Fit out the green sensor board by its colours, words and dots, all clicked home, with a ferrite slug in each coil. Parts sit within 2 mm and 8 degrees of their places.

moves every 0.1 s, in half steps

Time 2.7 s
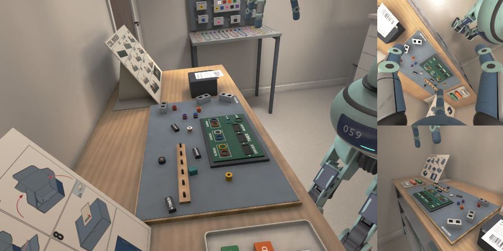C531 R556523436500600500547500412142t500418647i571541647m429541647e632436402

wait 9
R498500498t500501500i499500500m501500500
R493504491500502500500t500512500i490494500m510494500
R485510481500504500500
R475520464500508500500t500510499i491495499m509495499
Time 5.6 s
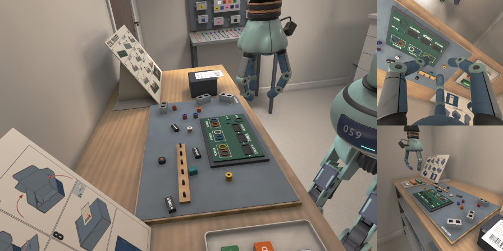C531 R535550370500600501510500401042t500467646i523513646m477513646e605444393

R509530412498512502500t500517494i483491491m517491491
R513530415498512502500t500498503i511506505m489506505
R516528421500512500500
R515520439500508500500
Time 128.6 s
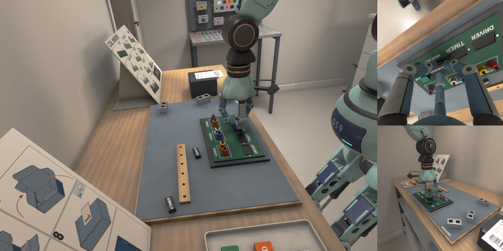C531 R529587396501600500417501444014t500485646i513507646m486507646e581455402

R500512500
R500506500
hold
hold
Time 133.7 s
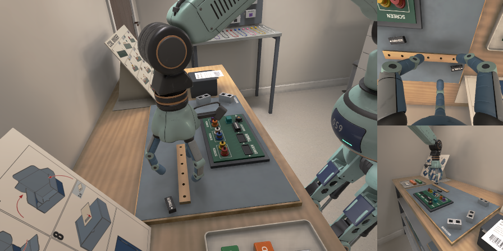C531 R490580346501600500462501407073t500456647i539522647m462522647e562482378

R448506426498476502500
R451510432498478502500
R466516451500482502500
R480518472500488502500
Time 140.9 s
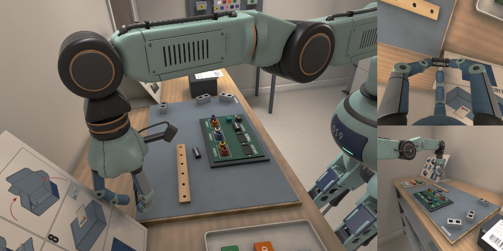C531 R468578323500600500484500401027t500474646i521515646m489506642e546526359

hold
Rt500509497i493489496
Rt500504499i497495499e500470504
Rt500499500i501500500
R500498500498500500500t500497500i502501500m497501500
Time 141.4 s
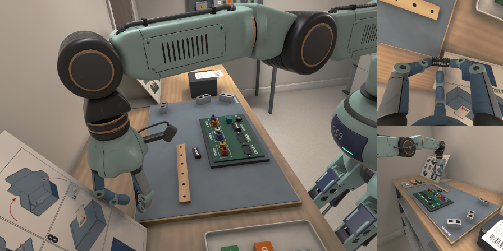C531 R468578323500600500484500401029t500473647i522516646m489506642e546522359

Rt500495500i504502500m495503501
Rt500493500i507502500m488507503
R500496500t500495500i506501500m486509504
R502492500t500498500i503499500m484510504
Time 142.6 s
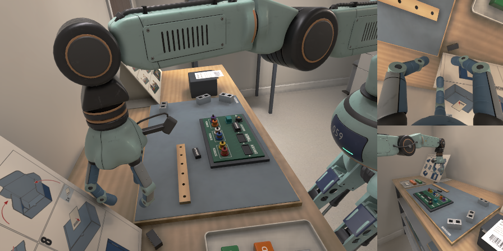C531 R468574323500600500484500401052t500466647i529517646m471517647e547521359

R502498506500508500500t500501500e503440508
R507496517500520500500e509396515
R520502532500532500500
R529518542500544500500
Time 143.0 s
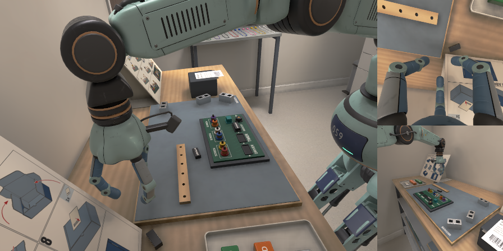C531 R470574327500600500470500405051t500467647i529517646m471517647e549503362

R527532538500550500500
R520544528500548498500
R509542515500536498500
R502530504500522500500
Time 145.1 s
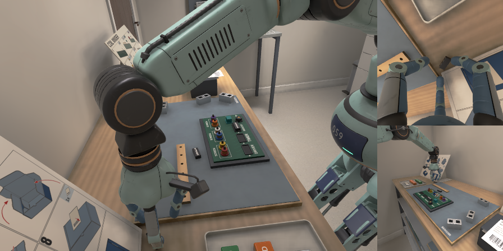C531 R479588317500600500420500440051t500467647i529517646m471517647e552501357

R500536498
R500528500
R500522500
R500516500
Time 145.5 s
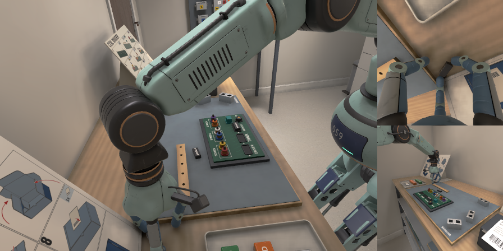C531 R479595317501600500419501441051t500467647i529517646m471517647e551505357

hold
hold
Rt500505500i496498500m504498500
hold
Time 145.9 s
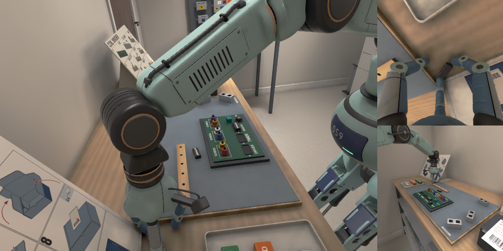C531 R479596317500600500419500441047t500469647i528516646m472516647e551505357

Rt500505500
Rt500505500i496498500m504498500
Rt500505500i496498500m504498500
Ri496498500m504498500
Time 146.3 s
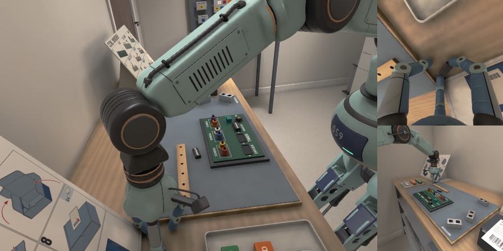C531 R479596317500600500419500441039t500475647i525514647m474514647e551505357

Rt500502499i498498499m503498499
Rt500505498i492496497m508496497
Rt500508496i487493494m513493494
Rt500508496i487493494m514493494
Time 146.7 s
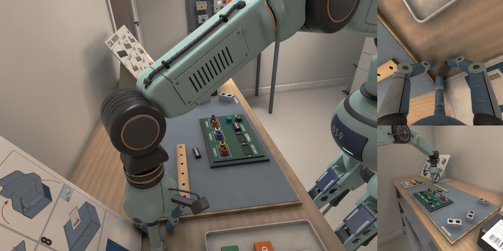C531 R479596317500600500419500441031t500482644i523510645m476511645e551505357

Rt500505498i487495495m513494495
Ri488497496
hold
hold
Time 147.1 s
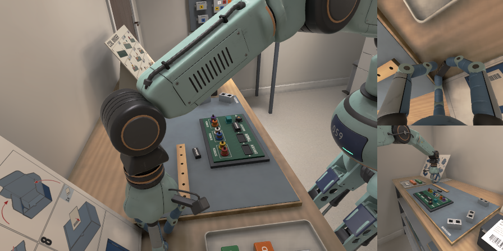C531 R479596317500600500419500441027t500485643i523509645m476509645e551505357

hold
hold
R500488500
R504474502
R513456509498492500500
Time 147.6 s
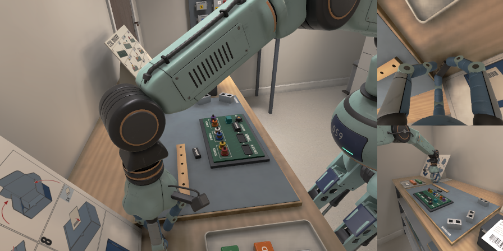C531 R479594317500600500419500441027t500485643i523509645m476508645e551503357

R525446516500482500500
R540442525500470500500
R554450530504460500500
R552468530516458503500
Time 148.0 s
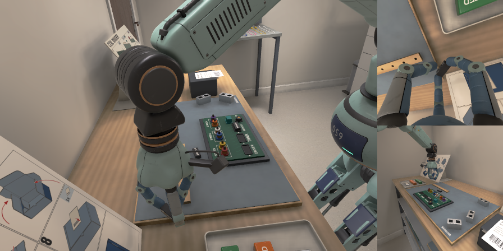C531 R488582322500600501433500425027t500485643i523509645m476508645e558485361

R544490525527460508500
R540500523533462509500
R540498521536464507500
R540498521538464505500
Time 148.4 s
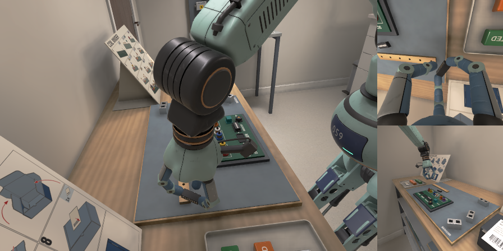C531 R497581328491597522458516411027t500485643i523509645m476508645e565477358

R540498523538464503500
R540498523538464501500
R542500523540466499500
R542500521540468497500
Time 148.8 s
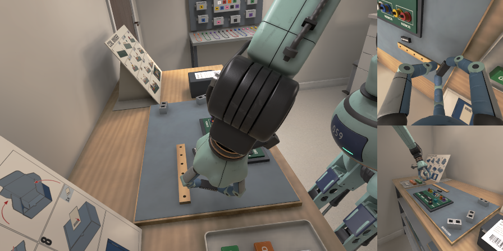C531 R506580334481588544483541411027t500485643i523509645m476508645e570474353

R540500521542468495500
R541506519544472495500
R539516517544476495500
R537522515546480496500
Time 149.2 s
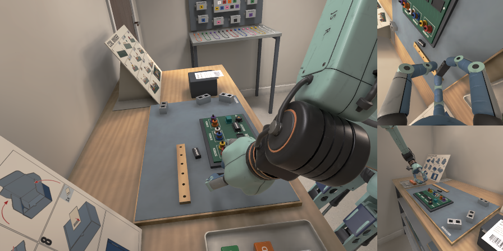C531 R514581339471571565503568427027t500485643i523509645m476508645e574476346

R535528513548482496500
R533528509546484496500
R531526508542486495500
R523520508532492496500
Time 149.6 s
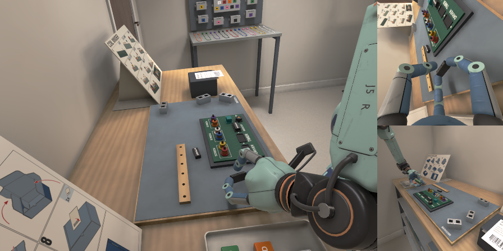C531 R521586342464546581514589456027t500485643i523509645m476508645e574488336

R515514507522496498500
R508506505512498499500
hold
hold
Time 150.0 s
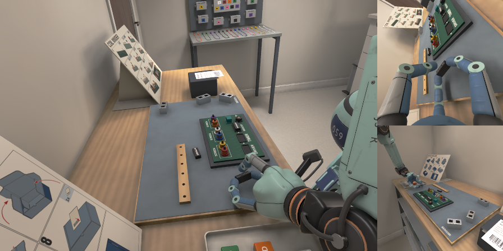C531 R524587343462538585516593466027t500485643i523509645m476508645e574493333

hold
R500510500
R500520500
R500520500
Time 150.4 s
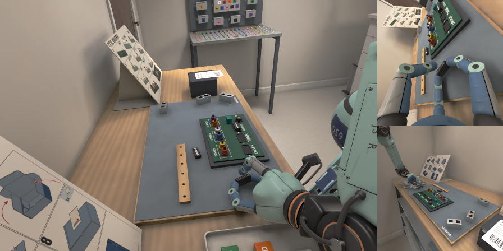C531 R524589343462538585516593466027t500485643i523509645m476508645e574494332

R500514500
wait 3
Rt500498501i490498497m510498497
Rt500492502i496502499m504502499
Rt500485503i504506501m496506501
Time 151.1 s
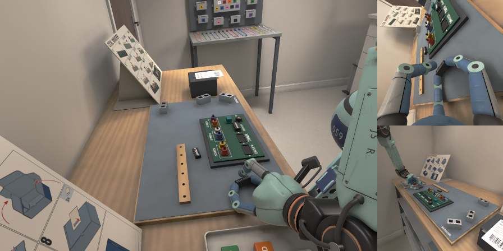C531 R524591343462538585516593466029t500483644i524507645m476507645e574496332

Rt500484503i506507502m494507502
Ri506508502m494508502
Rt500495501i506509502m494509502
Ri506509502m494509502
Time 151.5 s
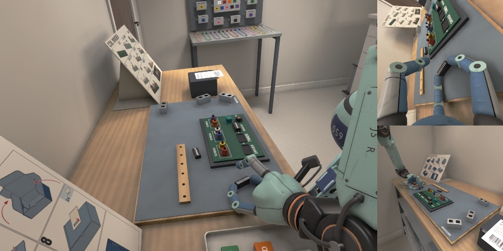C531 R524590343462538585516593466044t500467646i527510646m473510646e574495332

Ri506510502m494510502
Ri506511501m495511501
R500502500i505511501m495511501
R500502500i505512501m495512501
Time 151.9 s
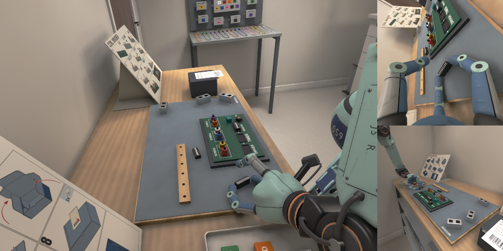C531 R524590343462538585516593465049t500467647i529513646m471513646e574495332

R500500498i504512501m496512501
R500496498496500498500i504512501m497512501
R500490500490500495500i503511501m498511501
R498486502481500490500
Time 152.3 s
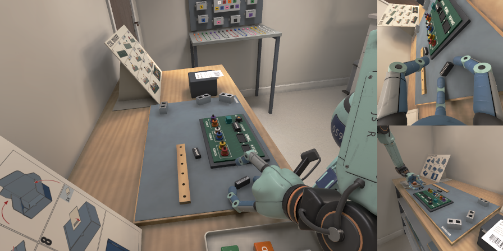C531 R524588343464543582518590461057t500467647i531522647m469522647e574492334

R496480504471500486500i501505500
R496478506463500483500i499499500m501500500
R498482506457500481500i497493499m502493499
R497484508457500481500i497492499m503492499
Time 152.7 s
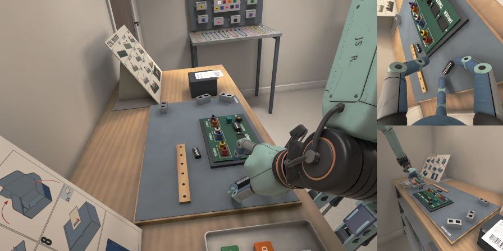C531 R523585344471569566529572437056t500467647i531521647m470521647e575476344

R495486508455500480500
R495488508456500478500m501497500
R495494510458500479500
R495498512458500479500i499499500
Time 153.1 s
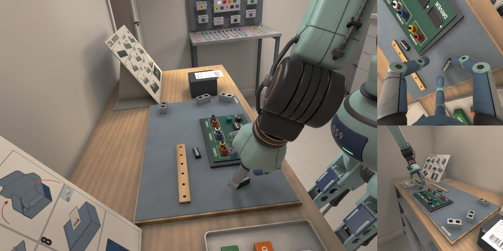C531 R523584345483590539538543418051t500467647i529517646m471517647e577464358

R495498512456500478500
R495498510457500481500
R495498510459500483500
R495500510465500483500
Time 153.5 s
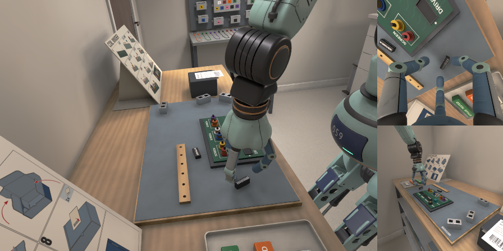C531 R522584347496600509541510409050t500467647i528517646m471517647e576459371

R498500506475500488500
R498500502485500493500
hold
hold
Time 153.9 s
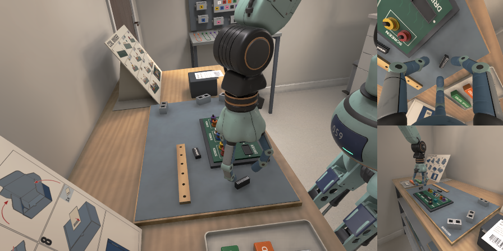C531 R522584347501600500541499409050t500467647i528517646m471517647e575458375

hold
R500518502500492500500
R498534506500484500500
R498536504500488500500
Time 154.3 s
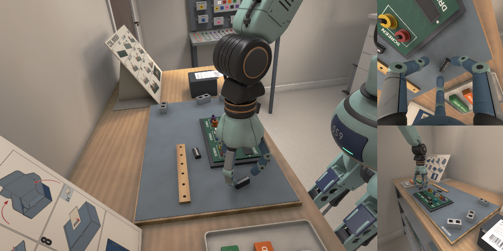C531 R522588347501600500547499412050t500467647i528517646m471517647e573460374

R498530502500494500500
R500520500
R500512500
hold
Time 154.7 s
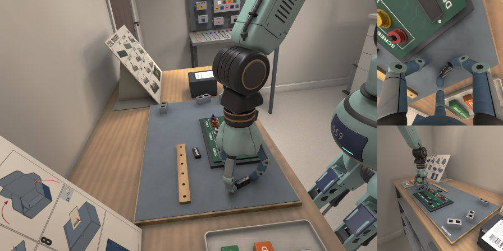C531 R521592348501600500548499413050t500467647i528517646m471517647e571463373

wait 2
Rt500505500i496498500m504497500
hold
Rt500505500i496498500m504497500
Rt500505500i496497500m505498500
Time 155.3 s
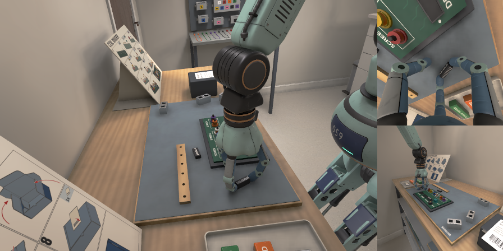C531 R521592348501600500548499413042t500472647i525515646m474514647e571463373

Rt500504500m505498500
Rt500502499i497498499m504498499
Rt500504498i493497497m508496497
Rt500507497i488494495m512494495
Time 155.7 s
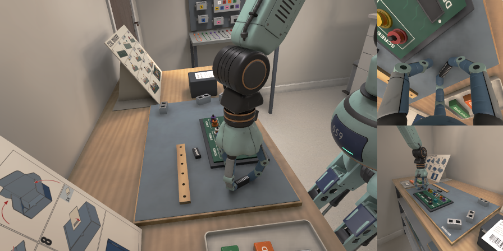C531 R521592348501600500548499413037t500476646i524513646m476513647e571463373

Rt500508497i487494494m514493494
Rt500505498i487495495m513495494
hold
hold
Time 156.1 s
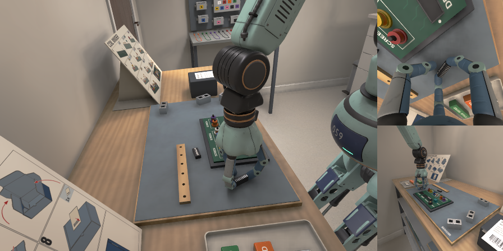C531 R521592348501600500548499413029t500483643i524509645m477508645e571463373

Rm512498496
hold
hold
R500492498508500505500
R502486496517500511500
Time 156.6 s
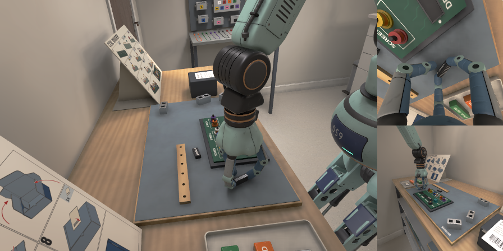C531 R521591348500600502548502413028t500483643i524509645m477508645e571462372

R506490494529500516500
R507496492538500521500
R505498490544500524500
R505496488546500526500
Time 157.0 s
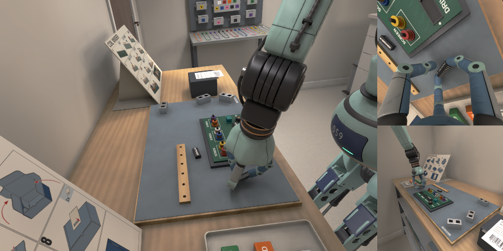C531 R522590347488596524547527416028t500483643i524509645m477508645e575463364

R505496488546500528500
R505498488548500528500
R505502490548500528500
R505506490548500528500
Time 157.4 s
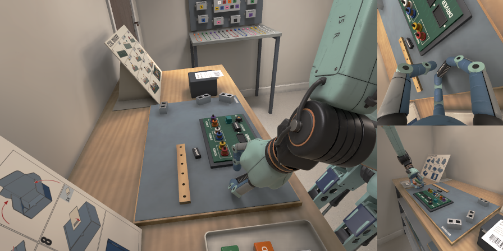C531 R523589346470578555538563432028t500483643i524509645m477508645e576472349

R505506492544500527500
R504508494542500525500
R504506496533500519500
R502506498521500512500
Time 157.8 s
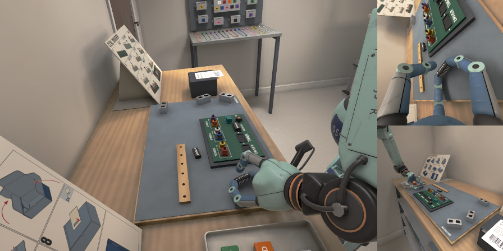C531 R523589345457547577523588459028t500483643i524509645m477508645e575487336

R500508500
R500510500
R500508500
R500506500500500500500
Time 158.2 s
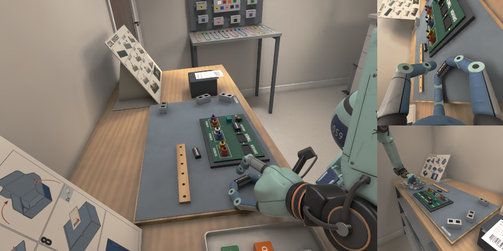C531 R523591345456543579521590463028t500483643i524509645m477508645e575490334

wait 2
Ri488497496m511497496
Rt500496501i492499498m507500498
R500500502t500489503i500504500m500504500
Rt500485504i505507502m494507502
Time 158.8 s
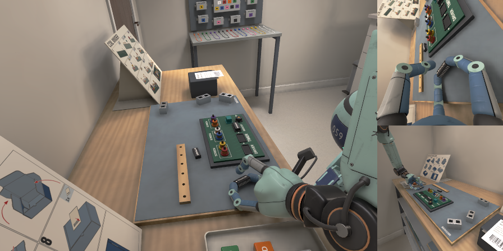C531 R523591345456543579521590463032t500479644i524508645m476508645e574490334

R500500500t500488503i506507502m494508502
Ri506508501m494508501
Ri505509501m495509501
Ri505509501m495509501
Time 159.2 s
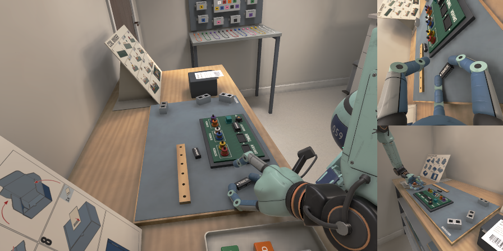C531 R523590345456543579521590463045t500468647i528511646m473511646e575490334

Ri504510501m496510501
R500504500i504510501m496510501
R500502498i504511501m496511501
R500500498i504511501m496511501
